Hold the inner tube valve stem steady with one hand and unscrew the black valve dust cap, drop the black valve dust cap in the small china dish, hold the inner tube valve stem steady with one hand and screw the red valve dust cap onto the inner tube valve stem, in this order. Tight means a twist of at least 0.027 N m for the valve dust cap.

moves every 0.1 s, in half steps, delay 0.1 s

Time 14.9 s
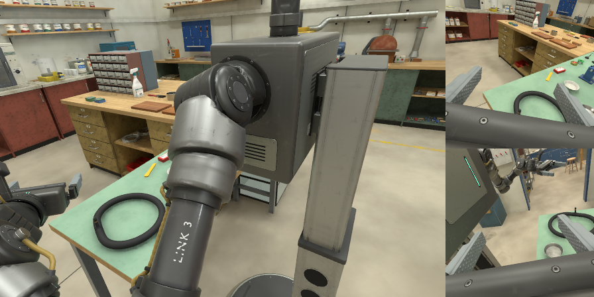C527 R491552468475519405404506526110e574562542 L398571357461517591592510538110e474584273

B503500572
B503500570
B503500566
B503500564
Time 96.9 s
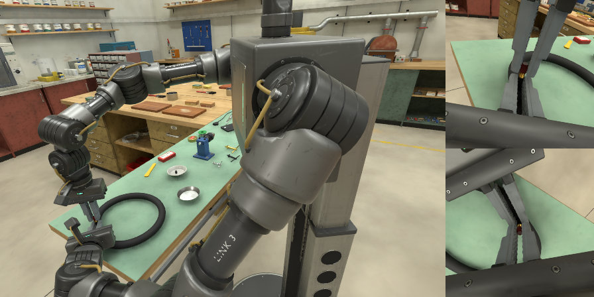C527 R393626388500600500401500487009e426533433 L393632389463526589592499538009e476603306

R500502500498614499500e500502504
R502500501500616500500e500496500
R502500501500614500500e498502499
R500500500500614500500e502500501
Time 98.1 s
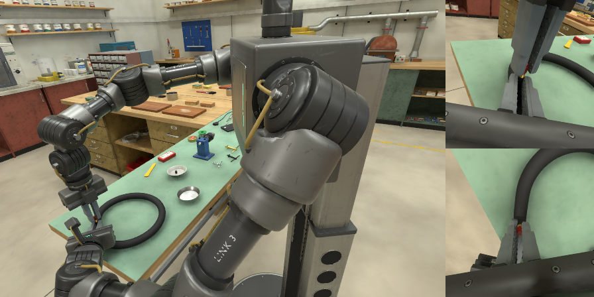C527 R393626388500600501568500573009e426535434 L393632389463526589592500538009e476603306

R500502500498616499500e498498499
R500502500500616500500e502500501
R500502500500616500500e499502497
R500502500500616500500e500504500
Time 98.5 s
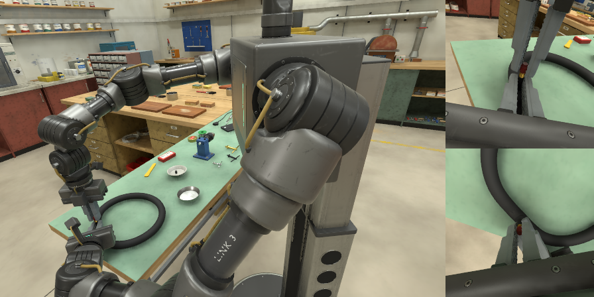C527 R393626389500600500600500490009e426534434 L393632389463526589592500538009e476603306

R502502501500616500500e501500503
R502502501499616502500e498504504
R503502499497616501500e496502505
R501502498498616499500
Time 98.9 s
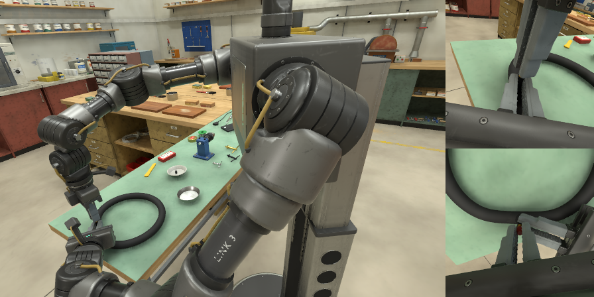C527 R393626389499600501569501428009e426535434 L393632389463526589592500538009e476603306

R501502498498616499500
R501502498500608500500
R500502500498572499500
hold
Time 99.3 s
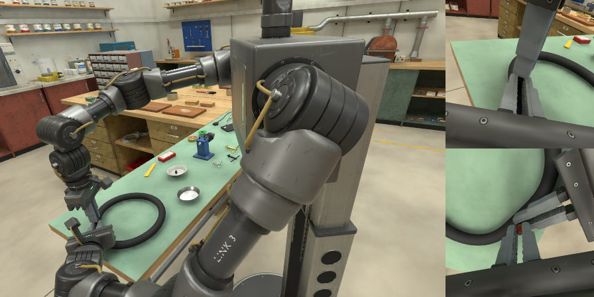C527 R393626388500600501499501400009e426538434 L393632389463526589592500538009e476603306

hold
hold
R501502498500500500515
R501502498500500500508
R500502500500498500500
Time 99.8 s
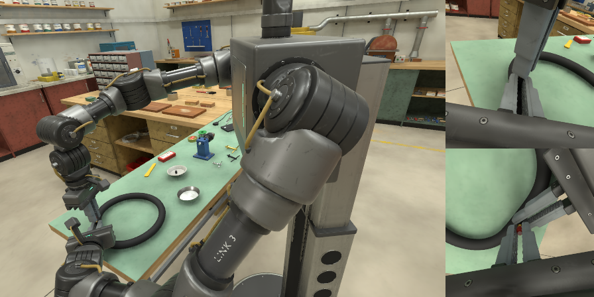C527 R393626388500600500492500400009e426539435 L393632389463526589592500538009e476603306

hold
R502498501500476500500e498488499
R502498501500434500500
R500498500500402500500
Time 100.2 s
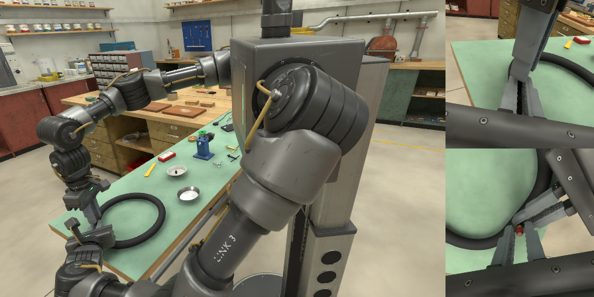C527 R393627388500600500498500400017e426538435 L393632389463526589592499538009e476603306

R500498500500392500500
R500500500500392500500e500472496
R500500500500390500500
R500498500500390500500
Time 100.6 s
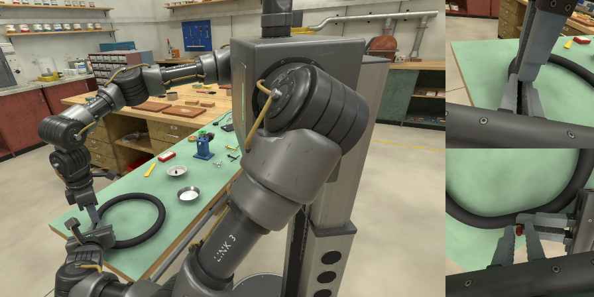C527 R393627388500600500565500424017e426534434 L393632389463526589592499538009e476603306

R500498500500390500500
R499498502500390500500
R500500500500390500500
R500498500500390500500
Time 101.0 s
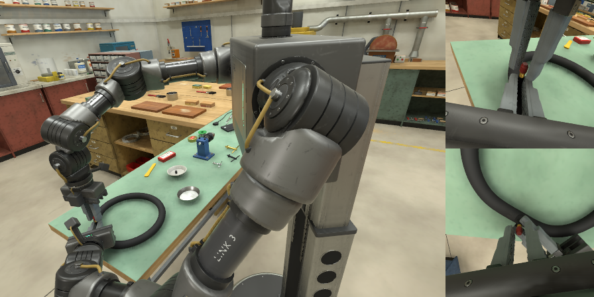C527 R393627389500600500600500501017e426528432 L393632389463526589592499538009e476603306

R500498500500390500500e502486494
R500498500500390500500e502500501
R500500500500388500500e497506501
R499500502500390500500
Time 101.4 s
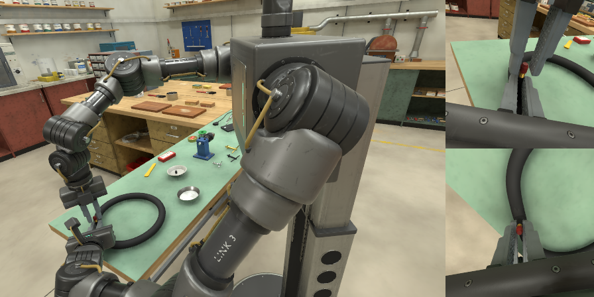C527 R393626388500600500577500564017e426526431 L393632389463526589592499538009e476603306

R499500502500392500500e498498499
R500498500500390500500e498500499
R503500499500390500500e499504502
R500498500500388500500
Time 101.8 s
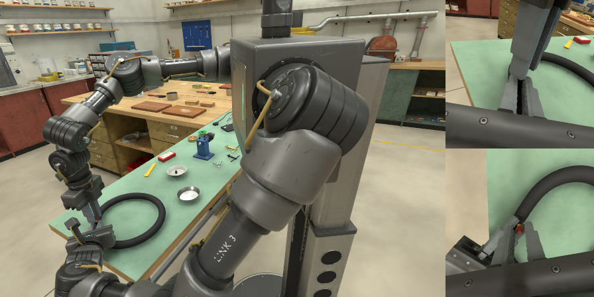C527 R393626388500600500510500599017e426526431 L393632389463526589592499538009e476603306

R500500500500388500500e498500499
R500498500500390500500e499502502
R502500501500390500500e496506505
R500498500500390500500e502500501
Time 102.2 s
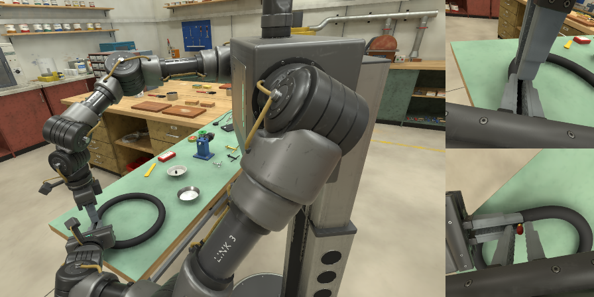C527 R393626388500600500429500571017e426526431 L393632389463526589592499538009e476603306

R500500500500390500500e498500499
R500500500500390500500e498498499
R500500500500390500500e497500501
R500498500500390500500e497498501
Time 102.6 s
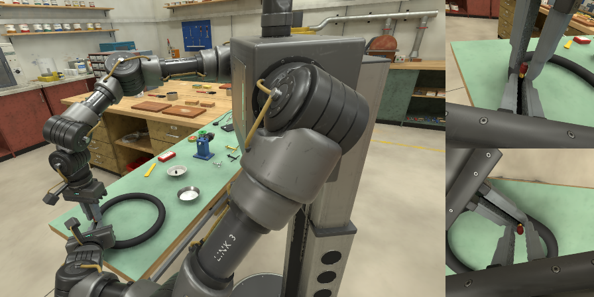C527 R393626388500600500400500501017e426526431 L393632389463526589592499538009e476603306

R500498500500390500500
R500498500500414500500e500488496
R502500501501454498500
hold
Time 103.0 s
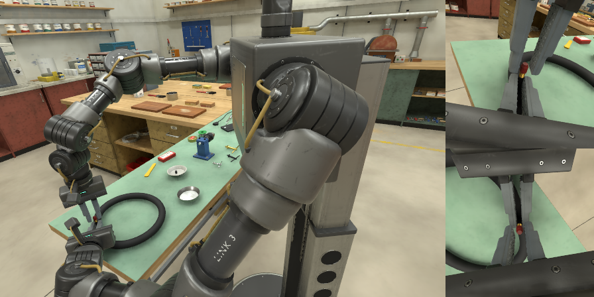C527 R393626388499600500419500442017e427524431 L393632389463526589592499538009e476603306

hold
R500500500500502500483
hold
hold
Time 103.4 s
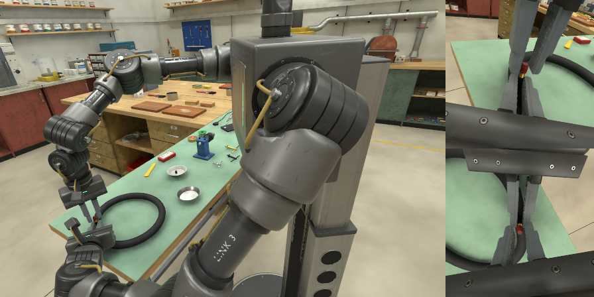C527 R393626388500600500422500437017e427524430 L393632389463526589592499538009e476603306

hold
hold
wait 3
R502500501500546500500
R502500501500592500500
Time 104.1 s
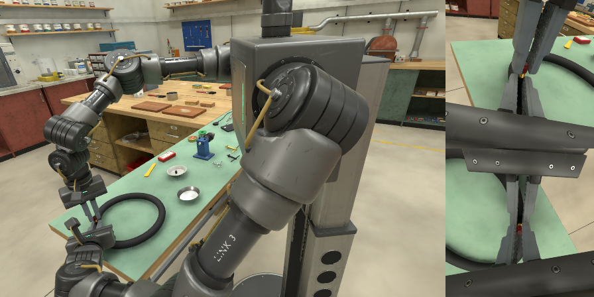C527 R393626388500600500422500437009e427524430 L393632389463526589592499538009e476603306

R500500500500614500500
R500500500500618500500
R500500500499620502500
R500500500499618502500
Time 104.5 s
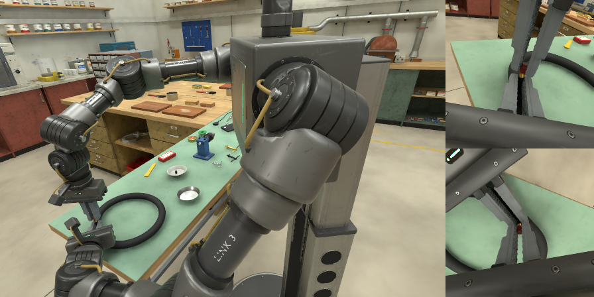C527 R393626388500600500400500505009e426529432 L393632389463526589592499538009e476603306

R500500500500618500500
R500500500498618499500e500516506
R500500500500618500500e501502503
R502500501500618500500e499498502
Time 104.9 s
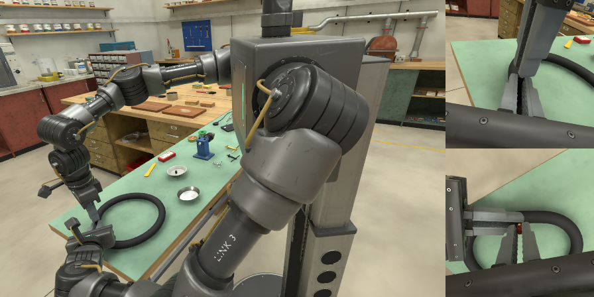C527 R393626388500600500436500577009e426534434 L393632389463526589592500538009e476603306

R503500499500618500500e501502503
R501500498500620500500e502500501
R500500500500620500500e502496501
R500500500500618500500e500500500
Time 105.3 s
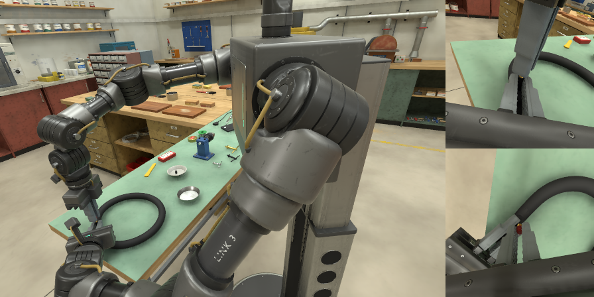C527 R393626388500600500514500599009e426534434 L393632389463526589592500538009e476603306

R500500500500618500500e500500500
R502500501500618500500e499502502
R500500500499618502500e497496501
R500500500499620502500
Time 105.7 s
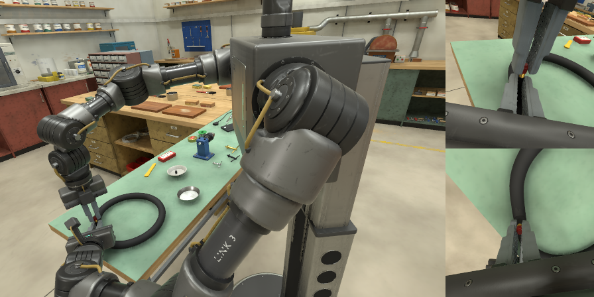C527 R393626388500600500583500556009e426534434 L393632389463526589592500538009e476603306

R500500500500618500500e500506500
R500500500500618500500e502502501
R500500500500618500500e502494501
R501500498500618500500e502498501
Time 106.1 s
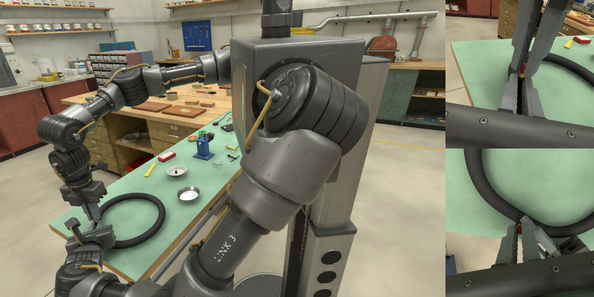C527 R393626388500600500597500475009e426535434 L393632389463526589592500538009e476603306

R502500501500618500500e499500502
R500500500499618502500e497500501
R500500500499618502500
R500500500500610500500
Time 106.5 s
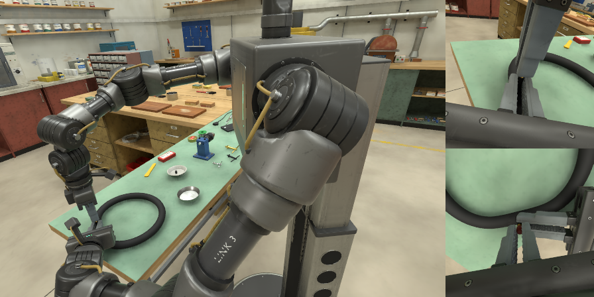C527 R393626388500600500546500411009e426534434 L393632389463526589592500538009e476603306

R502500501498572499500
R500500500500530500500
hold
hold
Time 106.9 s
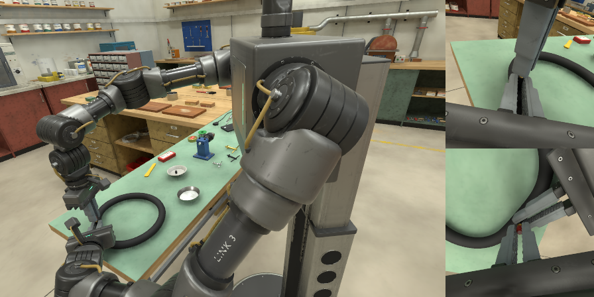C527 R393626389500600500496500400009e426537435 L393632389463526589592500538009e476603306

hold
hold
R500500500500500500515
R500500500500500500508
hold
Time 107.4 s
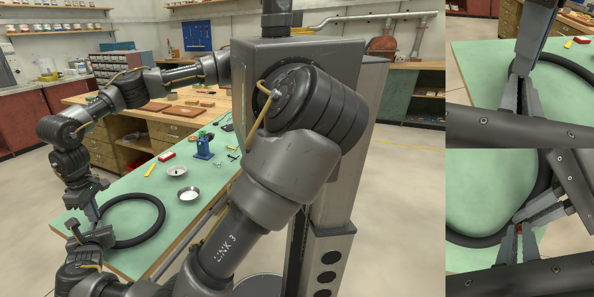C527 R393626388500600500495500400012e426537434 L393632389463526589592499538009e476603306

hold
R502500501500492500500
R502500501500454500500e498482499
R500498500500412500500
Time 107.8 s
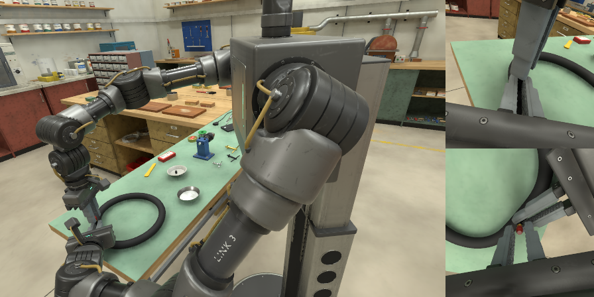C527 R393626388500600500501500400017e426536434 L393632389463526589592499538009e476603306

R501498498498388499500
R501500498498382499500
R500500500500380500500
R499498502500380500500e502466490
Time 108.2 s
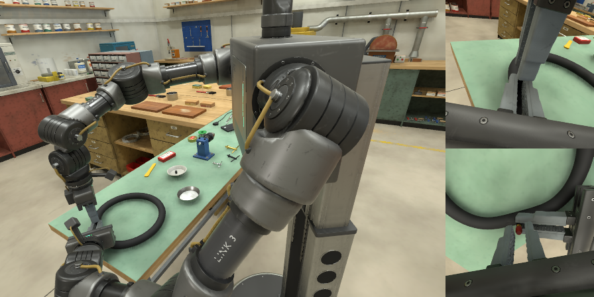C527 R393626388500600500563500422017e426532434 L393632389463526589592499538009e476603306

R500498500500382500500
R502500501500382500500
R502500501500382500500e500488496
R499500502500382500500e499494497
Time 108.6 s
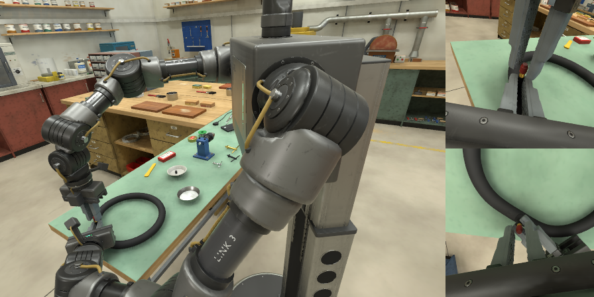C527 R393626388500600500600500495017e426526431 L393632389463526589592499538009e476603306

R497500501500382500500e498498499
R500500500500382500500e499502502 Le501500498
R503498499500382500500e497504503
R500498500500382500500
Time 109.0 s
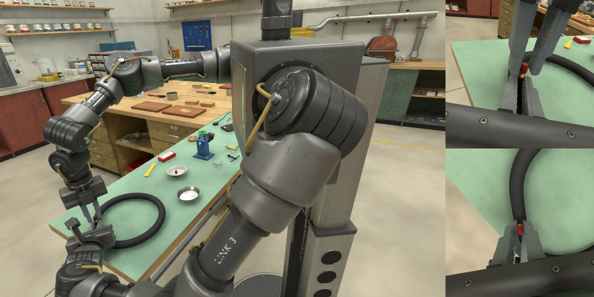C527 R393627389500600500571500571017e426526431 L393632389463526589592499538009e476604306

R499502502500382500500e499498497
R500498500500382500500e499502502
R502500501500382500500e496504505
R500500500500380500500e497502501
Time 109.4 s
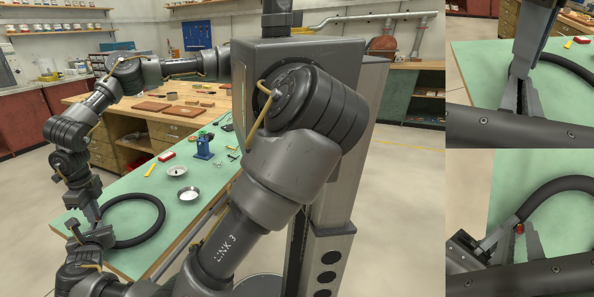C527 R393626388500600500485500599017e426526431 L393632389463526589592499538009e476603306

R500500500500382500500e498500499
R501500498498382499500e499500502
R500500500500382500500e498498499
R499500502500382500500e498496499
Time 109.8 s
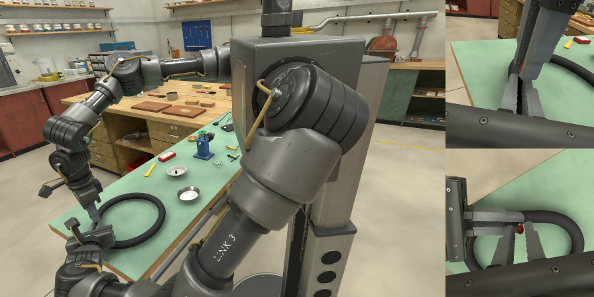C527 R393626388500600500422500563017e426526431 L393632389463526589592499538009e476602306

R500498500500382500500e498496499
R500500500500382500500e497502501
R500498500500382500500e499502502
R502500501500388500500
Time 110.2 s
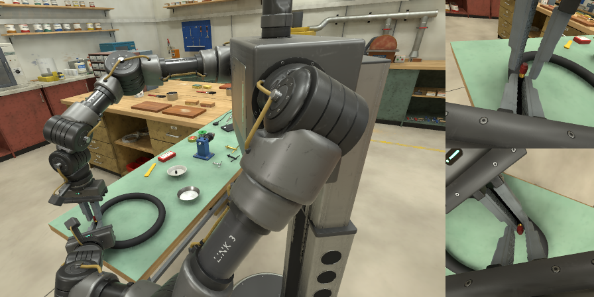C527 R393626388500600500401500485017e426525431 L393632389463526589592499538009e476603306

R500500500500428500500
R500500500500470500500
hold
R500500500500500500483
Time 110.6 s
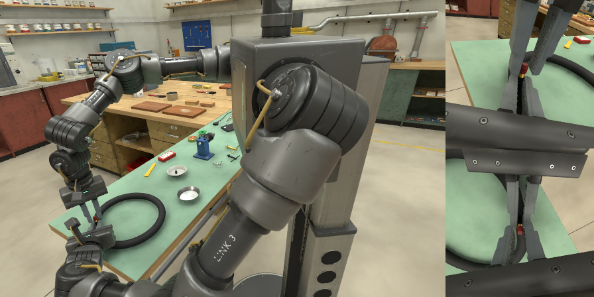C527 R393626388500600500422500437017e427524431 L393632389463526589592499538009e476603306

hold
hold
hold
hold
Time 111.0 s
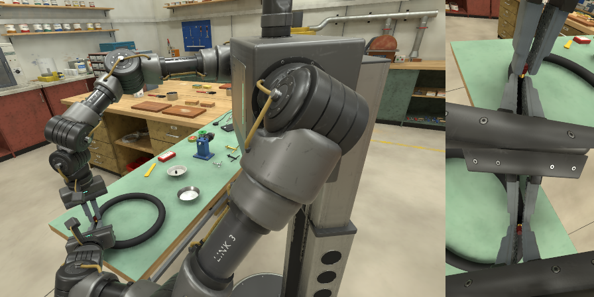C527 R393626388500600500422500437009e427524431 L393632389463526589592499538009e476603306

hold
R500500500500546500500
R500500500500594500500
R502500501500616500500
R500500500500616500500
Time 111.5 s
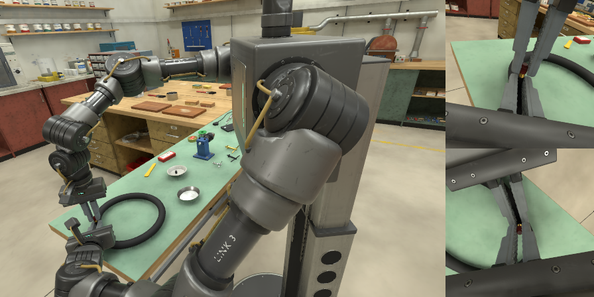C527 R393626388500600500401500484009e426528432 L393632389463526589592499538009e476603306

R500500500498616499500
R500500500498618499500
R502500501500618500500
R502500501500620500500e498520504
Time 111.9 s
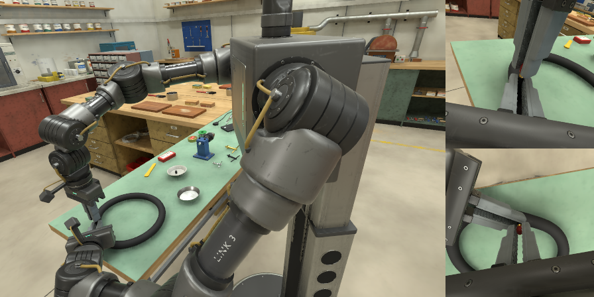C527 R393626388500600500416500554009e426532434 L393632389463526589592500538009e476603306

R502500501500618500500e499506502
R501500498500618500500e501500498
R501498498500618500500e501498498
R501498498500618500500e502500501
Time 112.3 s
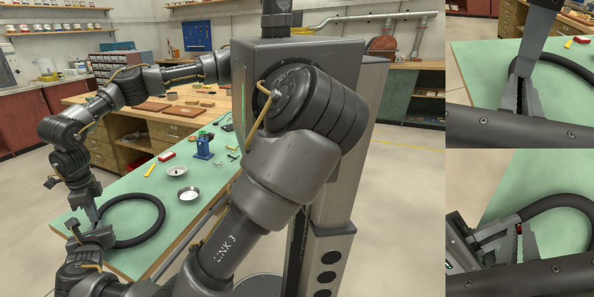C527 R393626388500600500494500600009e426535434 L393632389463526589592500538009e476603306

R500500500500618500500e502498501
R502500501500618500500e500496500
R500500500500616500500e501500503
R501500498499618502500e498502504 Le500500500
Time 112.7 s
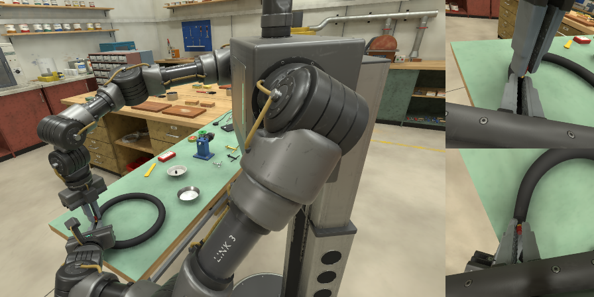C527 R393626389500600501562499579009e426534434 L393632389463526589592500538009e476603306

R501500498499620502500e499502502
R500500500500620500500e502498501
R502500501498618499500e498498504
R500498500500616500500e501500503
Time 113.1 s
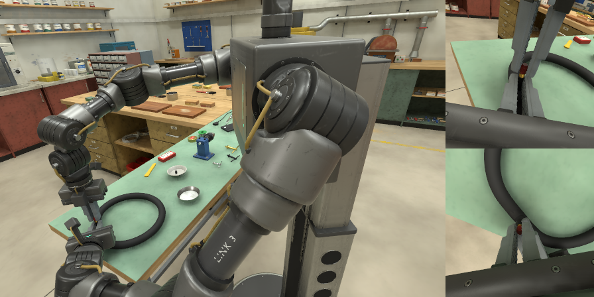C527 R393626388500600500600500506009e426534434 L393632389463526589592500538009e476603306

R500500500500618500500e502500501
R501500498500620500500e502500501
R500498500500620500500e500498500
R502500501500620500500e499504502
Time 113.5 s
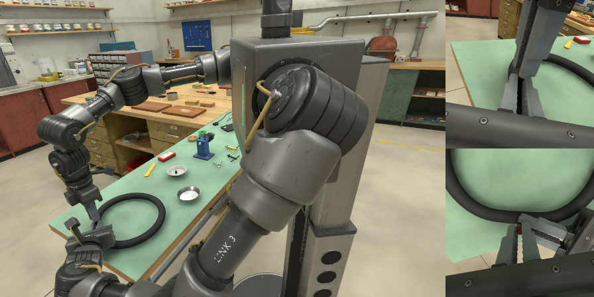C527 R393626388500600500572500430009e426534434 L393632389463526589592500538009e476603306

R500498500499618502500
R500500500499610502500
R500500500500572500500
R500500500500528500500
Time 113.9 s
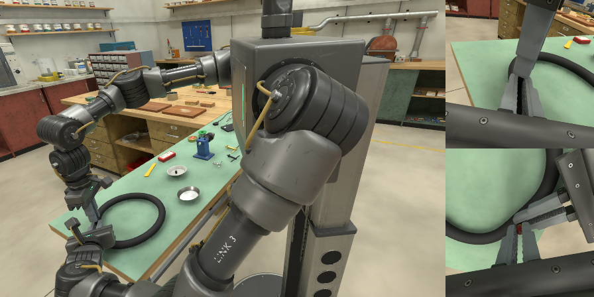C527 R393626388500600500501500400009e426537435 L393632389463526589592500538009e476603306

hold
hold
R500500500500500500514
R500500500500500500508
hold
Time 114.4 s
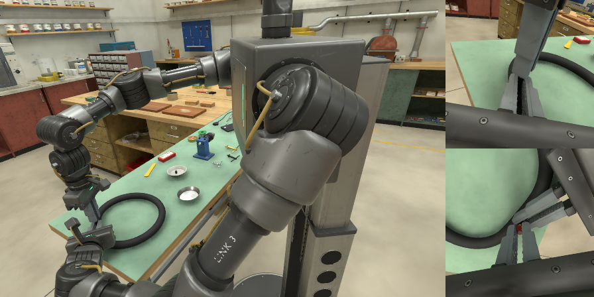C527 R393626388500600500496500400009e426538434 L393632389463526589592500538009e476603306

hold
R500498500500492500500
R500498500500454500500e500482500
R500500500500412500500
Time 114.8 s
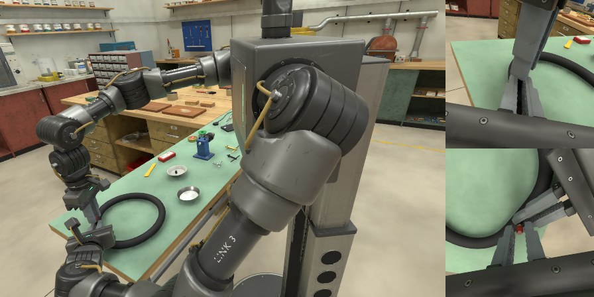C527 R393626388500600500497500400017e426538434 L393632389463526589592499538009e476603306

R502500501500388500500
R502500501498382499500
R500500500500382500500e501468492
R499498502500382500500
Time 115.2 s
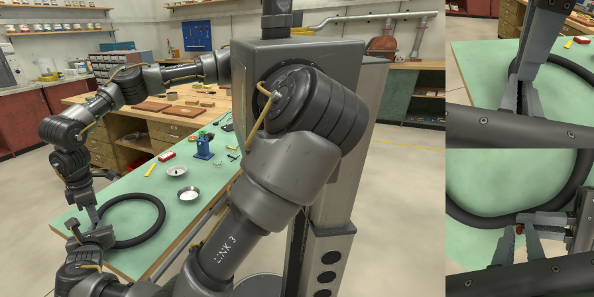C527 R393627388500600500563500423017e426533434 L393632389463526589592499538009e476603306

R500498500500382500500
R502500501500382500500
R501500498500382500500
R500500500500382500500e500492496
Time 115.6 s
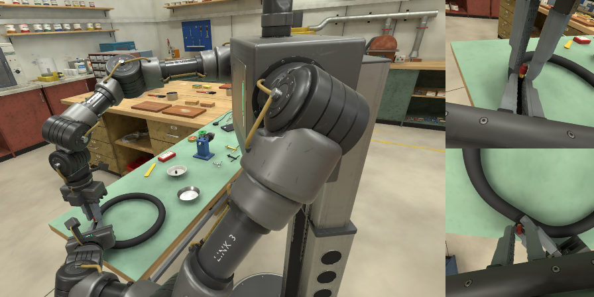C527 R393626388500600500600500495017e426527432 L393632389463526589592499538009e476602306

R500498500500382500500e497504501
R501500503500382500500e498502504
R499500502500382500500e499496497
R500500500500382500500e499498497
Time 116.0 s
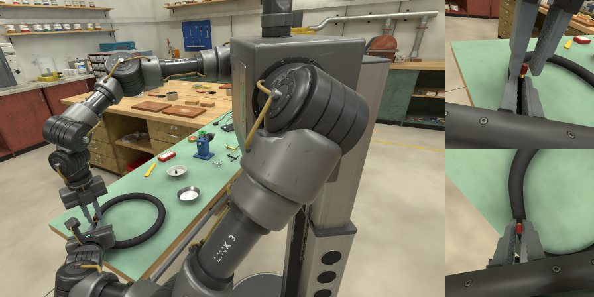C527 R393626388500600500571500571017e426526431 L393632389463526589592499538009e476603306

R501498498500382500500e498502499
R500500500500382500500e500502500
R500500500500382500500e497500501
R500500500500382500500e499500502 Le500500500
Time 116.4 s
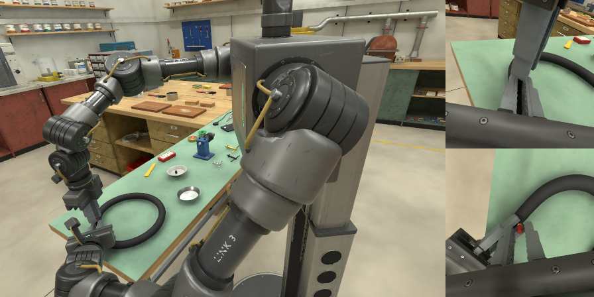C527 R393626388500600500495500600017e427526431 L393632389463526589592499538009e476603306

R500498500500382500500e499502502
R500498500498382499500e498500504
R502502501500380500500e498498499
R500500500500380500500e501498498
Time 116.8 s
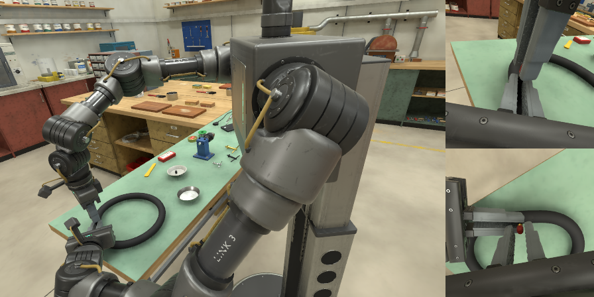C527 R393626388500600500423500564017e426526431 L393632389463526589592499538009e476603306

R500500500500382500500e498500499
R500500500500382500500e499502502
R500498500500382500500e502500501
R500500500500388500500
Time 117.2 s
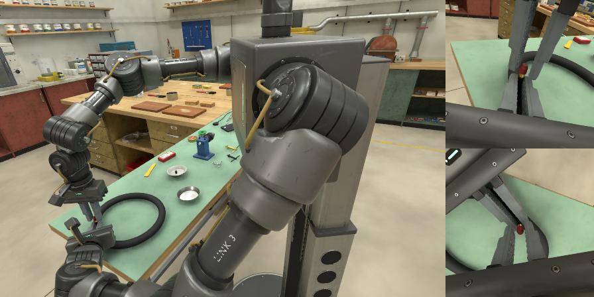C527 R393626388500600500403500475017e426526431 L393632389463526589592499538009e476603306

R500500500500428500500e499496497
R502500501500470500500
R502500501
R499500502500500500483
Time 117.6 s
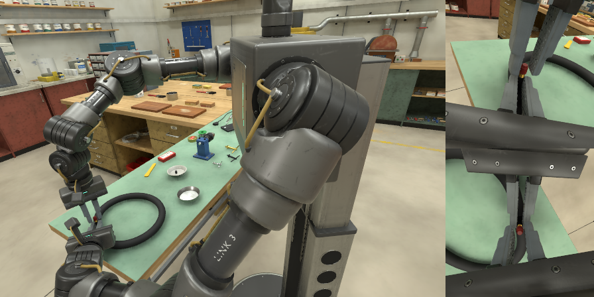C527 R393626388500600500422500437017e427525431 L393632389463526589592499538009e476602306

hold
hold
hold
hold
